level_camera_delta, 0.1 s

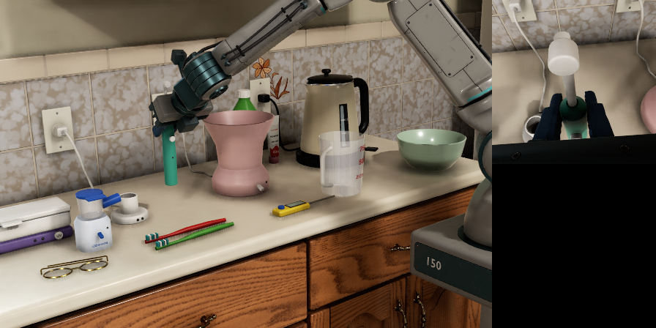R -178 308 1371, -46 58 68, 82 -1 57, 24. Camera 492, -1 27 96, 100 3 0

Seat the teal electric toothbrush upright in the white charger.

R459492494501499501476
